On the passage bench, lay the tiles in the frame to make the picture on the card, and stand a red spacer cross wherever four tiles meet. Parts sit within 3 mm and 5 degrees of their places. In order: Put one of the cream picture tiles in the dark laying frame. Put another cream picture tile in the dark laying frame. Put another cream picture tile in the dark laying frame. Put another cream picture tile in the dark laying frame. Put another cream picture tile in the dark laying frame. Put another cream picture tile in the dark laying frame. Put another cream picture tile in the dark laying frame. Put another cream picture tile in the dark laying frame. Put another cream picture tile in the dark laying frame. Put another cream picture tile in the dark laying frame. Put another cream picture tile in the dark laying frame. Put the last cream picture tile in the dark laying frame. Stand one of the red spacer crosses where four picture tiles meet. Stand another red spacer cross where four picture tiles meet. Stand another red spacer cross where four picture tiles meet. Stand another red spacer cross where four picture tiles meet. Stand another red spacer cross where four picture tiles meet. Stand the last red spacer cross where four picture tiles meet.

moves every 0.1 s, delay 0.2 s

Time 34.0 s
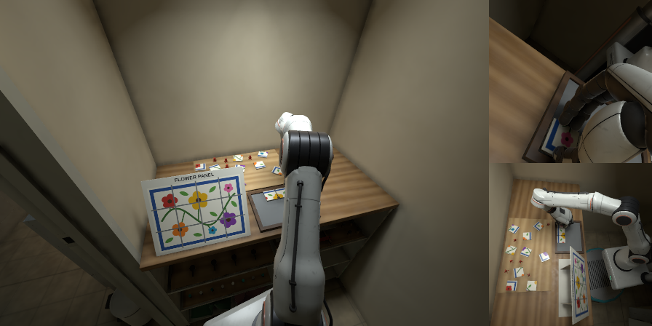C538 R554652399500600500523500403033t520537677i533589678m509594678r485560580l469559572e528556333

hold
hold
hold
R500499500
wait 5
Rt502508498i500497499m500494498r500500501l500500501
Rt501503499i500502500m500499499r500499502l502497503
R500499500t501497500i500508500m500504499r500498507l501498506
R500499500t501494500i500509500m500505499r500497512l501498507
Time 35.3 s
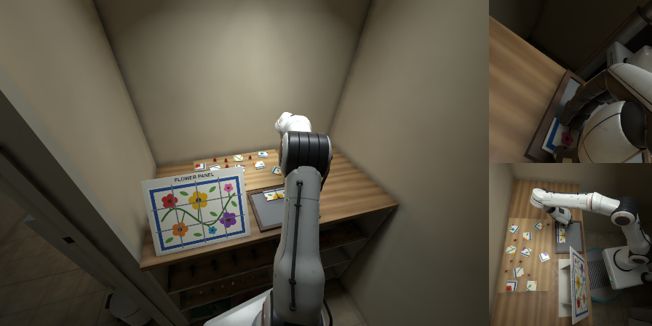C538 R554652401500600499523499403033t521539676i533591678m509595678r486560581l469558573e528557334

Rm500505500l500499505
Rr500500506
Rt500499500m500501500l500500502
Rr500500501l501500502
Rl501500502
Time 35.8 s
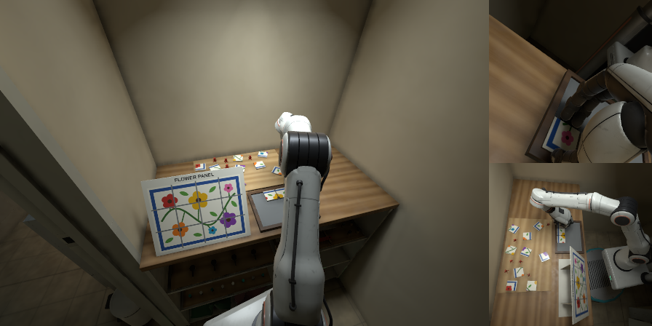C538 R554652401500600500523500403046t521533676i534600678m509600678r486557593l469556582e528557334

Rl501500502
Rl500500502
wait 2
R500493499
R499487499500499500500
R498485500500494500500
R496487501500488500500
